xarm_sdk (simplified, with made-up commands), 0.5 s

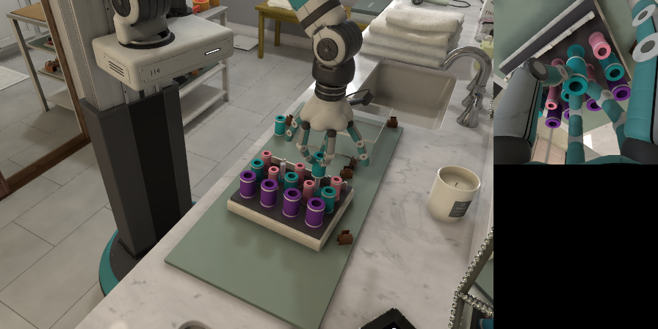R 588 83 155, 0 0 -100, 28 -96 0, 23, tips 0 -20 146, 90 -29 145, 12 16 146, -11 15 147, -89 -29 145. Base. Camera 970 -501 672, -57 54 -62, 69 73 0
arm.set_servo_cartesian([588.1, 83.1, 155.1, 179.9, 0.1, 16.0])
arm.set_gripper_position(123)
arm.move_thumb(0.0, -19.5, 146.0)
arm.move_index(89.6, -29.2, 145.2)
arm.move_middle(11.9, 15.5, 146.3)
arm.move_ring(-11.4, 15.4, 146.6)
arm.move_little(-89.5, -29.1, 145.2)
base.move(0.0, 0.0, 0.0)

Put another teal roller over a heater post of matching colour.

arm.set_servo_cartesian([588.1, 82.9, 125.4, 179.9, 0.1, 16.0])
arm.set_gripper_position(45)
arm.move_thumb(0.0, -4.6, 137.9)
arm.move_index(89.2, -29.1, 145.3)
arm.move_middle(2.9, 5.5, 139.3)
arm.move_ring(-2.9, 3.7, 139.1)
arm.move_little(-89.7, -29.3, 145.1)
base.move(0.1, 0.0, 0.0)
